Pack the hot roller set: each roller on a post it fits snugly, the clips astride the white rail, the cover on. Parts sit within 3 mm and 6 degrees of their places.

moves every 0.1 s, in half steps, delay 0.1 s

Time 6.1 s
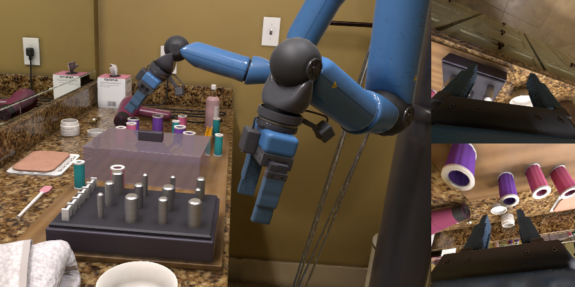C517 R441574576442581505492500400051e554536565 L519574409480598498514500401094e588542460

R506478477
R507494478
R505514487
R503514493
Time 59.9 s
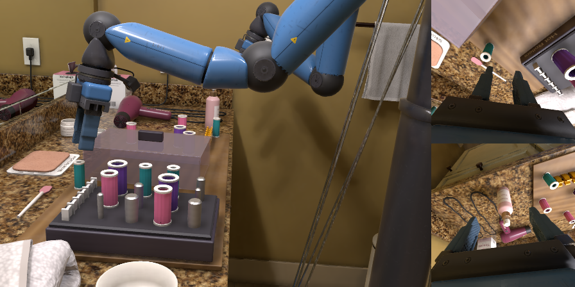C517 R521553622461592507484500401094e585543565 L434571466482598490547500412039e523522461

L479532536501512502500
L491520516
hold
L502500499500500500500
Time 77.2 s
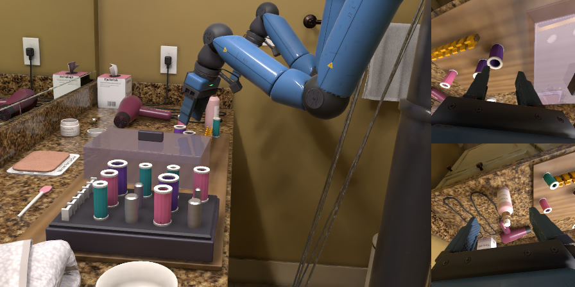C517 R521553622461592506484500401094e585543565 L487572538474595517445500417050e559538475

L499520520
L500506503500502500500
L499500498500500500500
L499500498
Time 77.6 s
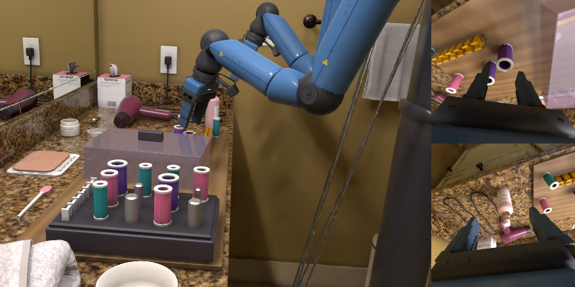C517 R521553622461592506484500401094e585543565 L487575540475595518442500418050e558537476

L499502498
L499516498
L499530498
L500536497
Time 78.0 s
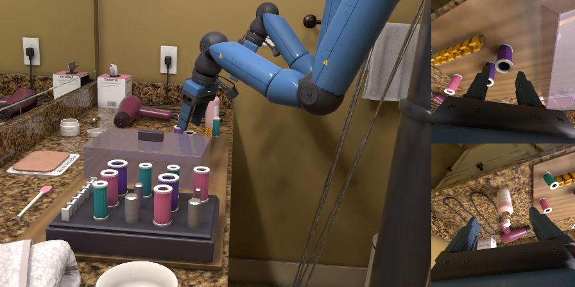C517 R521553622461592506484500401094e585543565 L487578540475595518443500418050e558537475

L499532498
L500528500
L500522500
L500512500
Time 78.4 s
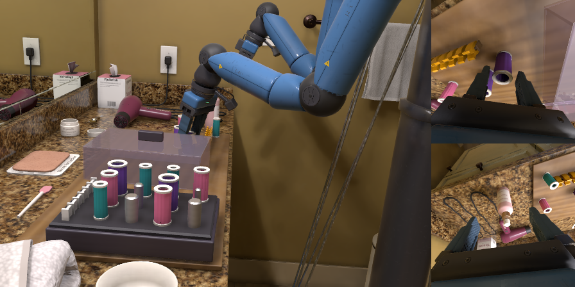C517 R521553622461592506484500401094e585543565 L487585540475595518443500418050e559538475

hold
hold
L500498500500500500478
hold
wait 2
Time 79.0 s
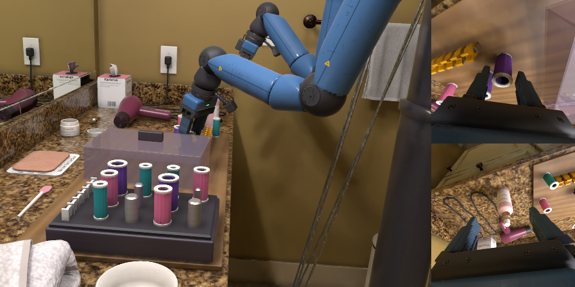C517 R521553622461592506484500401094e585543565 L487585540475595518443500418046e559538475

hold
hold
L502494499
L500468497500496500492
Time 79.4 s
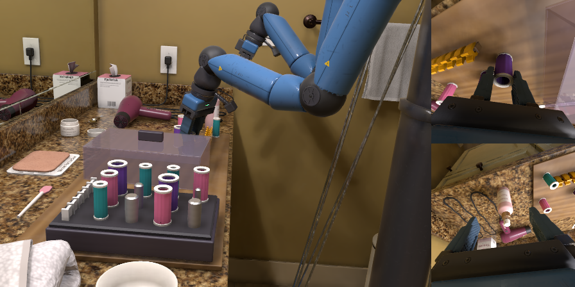C517 R521553622461592506484500401094e585543565 L487585540475595518443500418035e559538475

L501438492500494500500
L502418474500490500500
L503414452500486500500
L506424428500484500500
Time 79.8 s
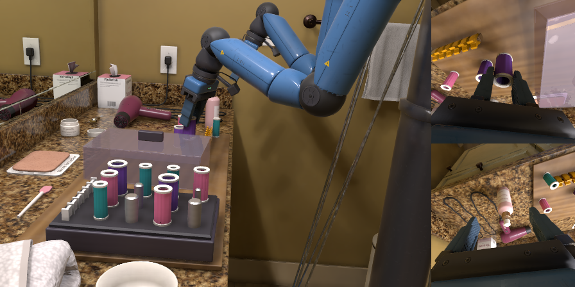C517 R521553622461592506484500401094e585543565 L487569534473595516449500414035e559538474

L508442409499482498500
L508462399499480498500
L508476392499480498500
L507484391498480501500
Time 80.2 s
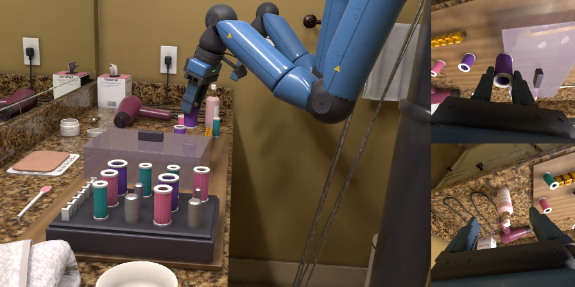C517 R521553622461592506484500401094e585543565 L488559513472595513461501408035e564540466

L508488389498478501500
L508492389499478498500
L508492389499478498500
L507492388498476501500
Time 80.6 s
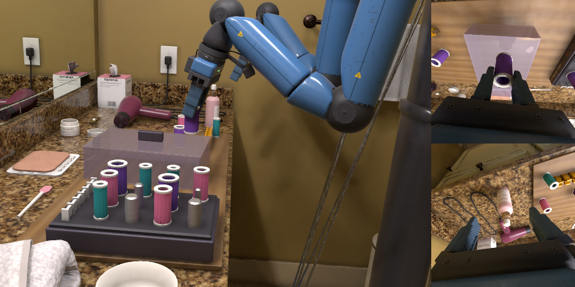C517 R521553622461592506484500401094e585543565 L490556489470595508477501403035e571542458

L507492388498476501500
L508492389498476501500
L507492388498476501500
L507492388498478501500
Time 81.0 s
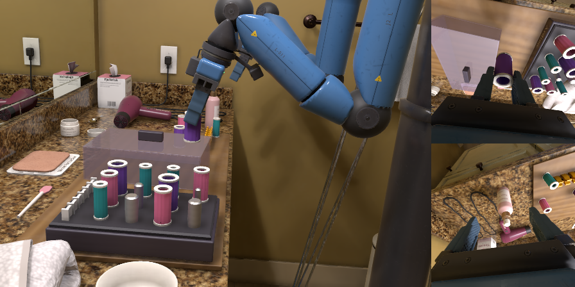C517 R521553622461592506484500401094e585543565 L491554465468595502495501400035e576543455

L508492389500478503500
L507492388500478503500
L507492388498480501500
L507494388496480501500
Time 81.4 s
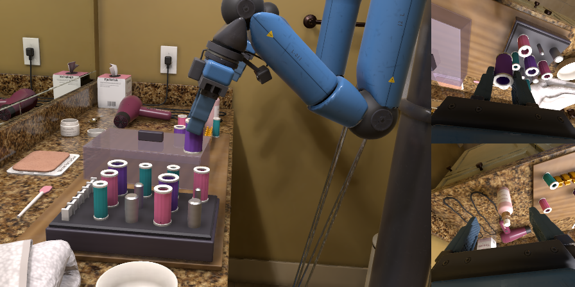C517 R521553622461592506484500401094e585543565 L493552441467594498510501401035e577543453

L508498389497482500500
L508504389499484498500
L507514395499484498500
L507530422500488497500
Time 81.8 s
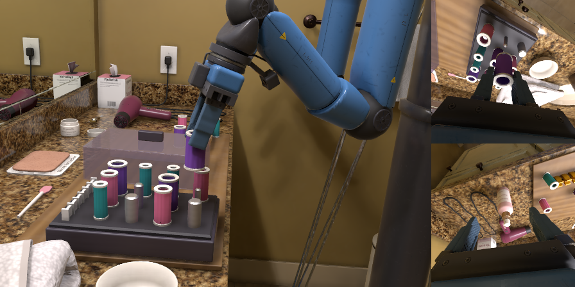C517 R521553622461592506484500401094e585543565 L495553418468594493522500403035e574542451

L505536455499492496500
L503526481
hold
hold
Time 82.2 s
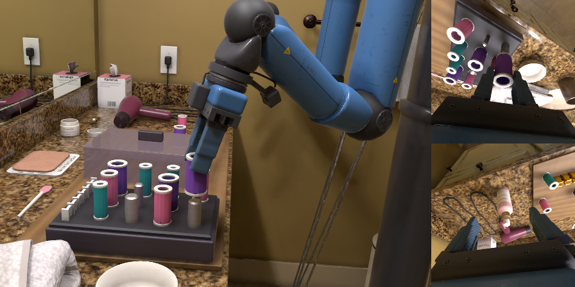C517 R521553622461592506484500401094e585543565 L495559411470595492526500403035e574542450

hold
L499512498502500499500
L499526498500500497500
L499532498
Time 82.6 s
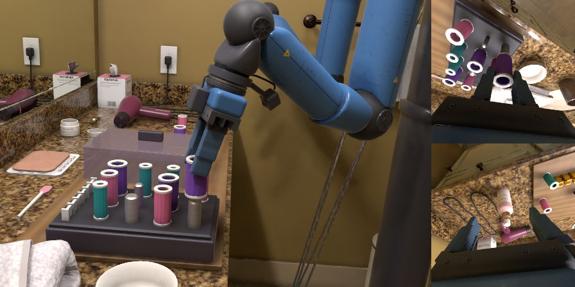C517 R521553622461592506484500401094e585543565 L495561411471595492526500403035e574542450

L500534500
L501536502
L501538502
L500532500
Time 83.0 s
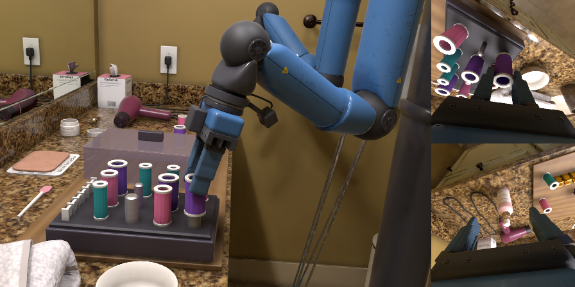C517 R521553622461592506484500401094e585543565 L495570411471595492526499403035e577543452

L500526500500500500510
L500516500500500500507
hold
hold
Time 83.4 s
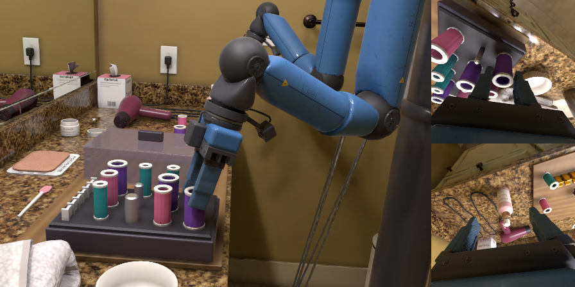C517 R521553622461592506484500401094e585543565 L495573411471595492526499403045e579543453

L501494502
L500472500
L501452504500502500500
L502456530500508500500
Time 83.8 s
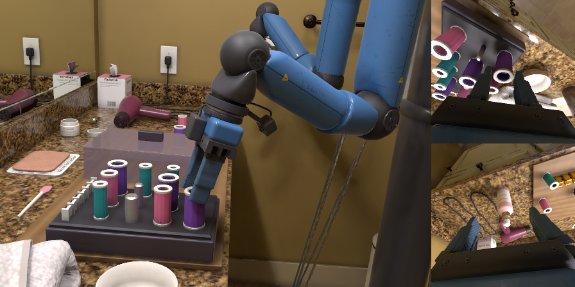C517 R521553622461592506484500401094e585543565 L495568412471595492525499403042e577543452

L502472562500516500496
L505486587501522502500
L506496603501528502500
L506502610501530502500
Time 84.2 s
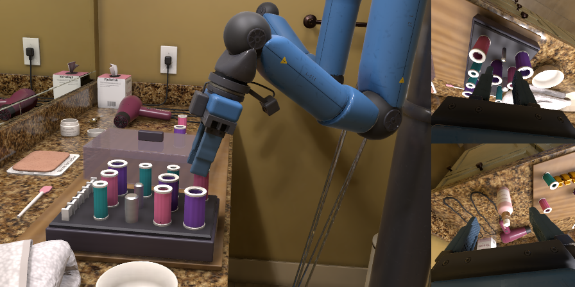C517 R521553622461592507484500401094e585543565 L496564429469595496510499400038e582543455

L505504609500532503500
L504504607501534502500
L505506606501536502500
L504504604502538503500
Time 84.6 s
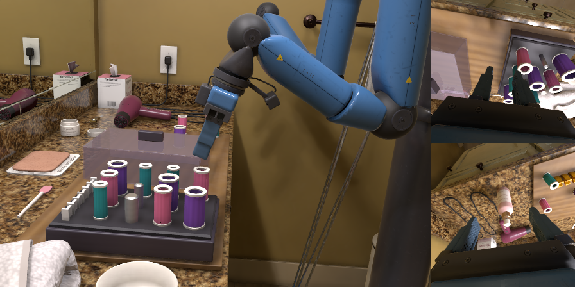C517 R521553622461592507484500401094e585543565 L497565453468595504485499401038e589542454

L505504601502538503500
L505504599503536500500
L504504597503536500500
L503502595502538503500
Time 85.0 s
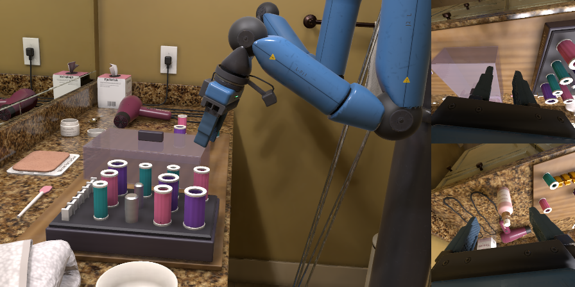C517 R521553622461592507484500401094e585543565 L499566475469594513458499409038e588542453

L505502594502538503500
L505502594503536500500
L505504591503536500500
L505504591503538500500
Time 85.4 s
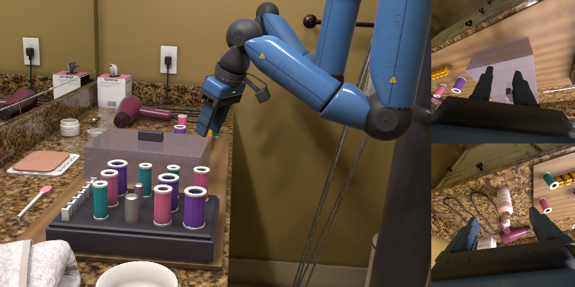C517 R521553622461592507484500401094e585543565 L500566495473594522435499424038e583543453

L505502591503538500500
L505502591503536500500
L505502591503536500500
L508502592504536502500
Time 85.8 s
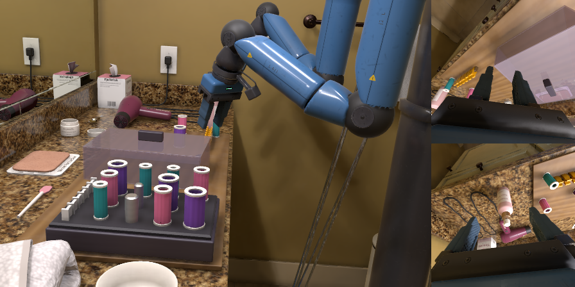C517 R521553622461592507484500401094e585543565 L501567515480593530416500445038e575542458

L508502592504536502500
L506502593503536500500
L507502595503536500500
L507502598503538500500
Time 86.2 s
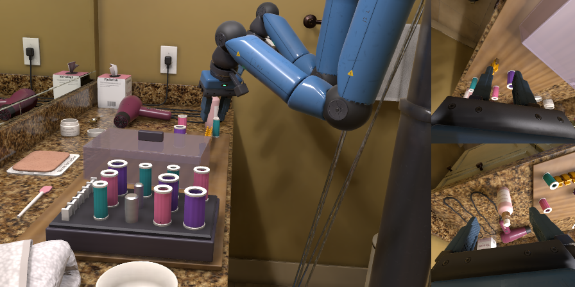C517 R521553622461592507484500401094e585543565 L503568536488593536405500470038e567541466

L508502599503538500500
L508502602503536500500
L509502604503534500500
L509502604503532500500
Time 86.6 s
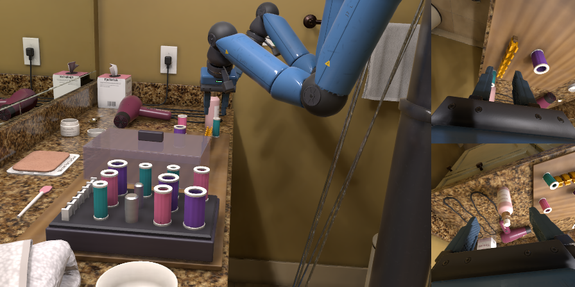C517 R521553622461592507484500401094e585543565 L505569559499592539400500498038e558536479

L509502604502532499500
L507506605502530499500
L506510600503526500500
L505520574503518500500
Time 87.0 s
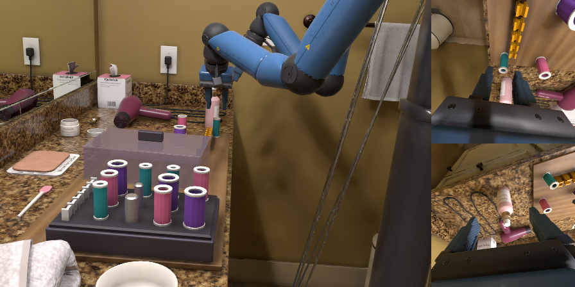C517 R521553622461592507484500401094e585543565 L507570581508592539402500520038e550527495

L504528544503512500500
L501520519
hold
L499500498500500500500
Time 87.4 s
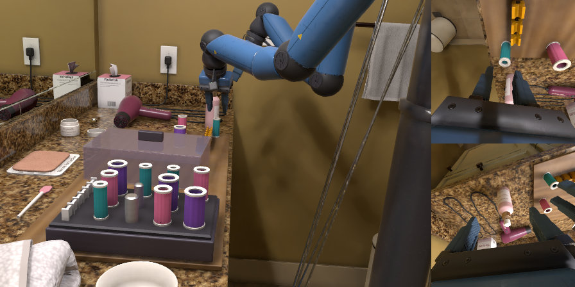C517 R521553622461592506484500401094e585543565 L507574588510591540403500526038e548523500

hold
L499500498
L499502498
L499516498
